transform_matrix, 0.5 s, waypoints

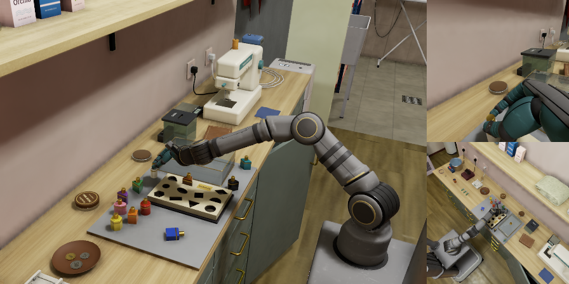R 732 -52 92, 70 29 -65, 38 -92 0, 3, tips 13 26 105, 13 47 106, 6 37 55. Base. Camera 159 1012 845, 29 -83 -48, -93 -36 6
matrix: 0.604 0.382 0.699 0.732 0.252 -0.924 0.287 -0.052 0.756 0.003 -0.655 0.092; gripper: 0.003; thumb: 0.013 0.026 0.105; index: 0.013 0.047 0.106; middle: 0.006 0.037 0.055
base: 0.000 0.000 0.000

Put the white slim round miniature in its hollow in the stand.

matrix: 0.621 0.338 0.707 0.677 0.223 -0.941 0.255 -0.028 0.752 -0.001 -0.659 0.093; gripper: 0.000; thumb: 0.014 0.034 0.103; index: 0.014 0.040 0.103
